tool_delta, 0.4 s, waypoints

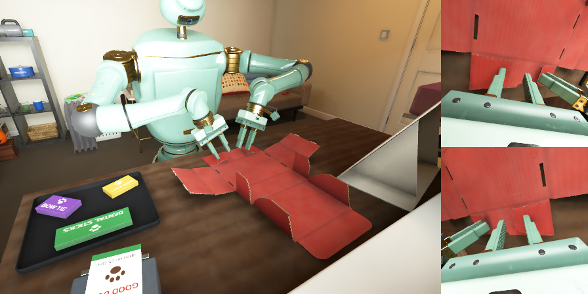R 6 374 708, 43 90 9, -81 43 -41, 35. L 86 373 755, -30 90 -33, -77 -43 -48, 35. Base. Camera 404, 0 45 89, 100 0 0

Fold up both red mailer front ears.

R506499467491499500510 L505500467510499500510 B500500500
